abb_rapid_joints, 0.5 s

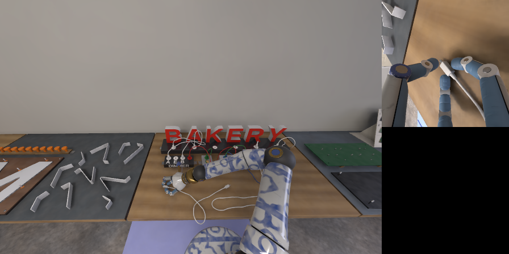R joints 39 65 65 128 76 -8 22, 433 280 19, 15 74 -66, -13 -65 -75, 24, tips 0 -21 147, 17 9 146, -17 9 146. Torso joints 523. Base. Camera 28 149 716, 82 -2 -58, -2 -100 0
MoveAbsJ [38.5,65.4,65.3,128.3,76.3,-8.0,22.3], vmax, fine, tool0;
g_MoveTo 23.7;
Set_thumb [0.0,-20.6,146.9];
Set_index [17.4,8.8,146.2];
Set_middle [-17.2,9.0,146.0];
Set_torso [522.8];
Set_base [0.0,0.0,0.0];

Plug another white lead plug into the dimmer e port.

MoveAbsJ [38.5,65.9,65.2,128.2,76.0,-8.2,22.4], vmax, fine, tool0;
g_MoveTo 14.5;
Set_thumb [0.0,-13.3,146.9];
Set_index [12.4,7.2,146.9];
Set_middle [-14.4,8.2,147.0];
Set_base [-0.1,0.1,0.0];
